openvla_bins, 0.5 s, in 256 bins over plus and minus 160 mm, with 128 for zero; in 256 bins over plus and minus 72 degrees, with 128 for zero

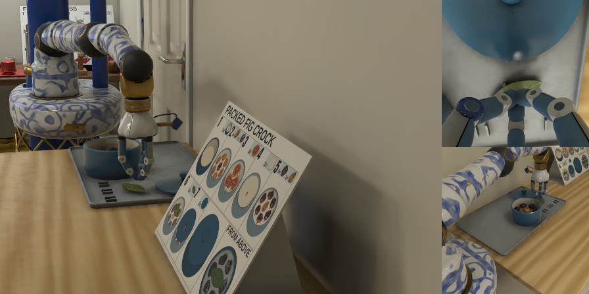R -188 62 1708, 0 97 22, -31 21 -93, 0, tips 0 -4 146, 5 4 146, -5 4 146. Base. Camera 1341, 1 -97 -25

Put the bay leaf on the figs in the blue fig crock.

125 125 128 128 111 124 116 128 81 142 175 155 149 81 155 149 128 128 128
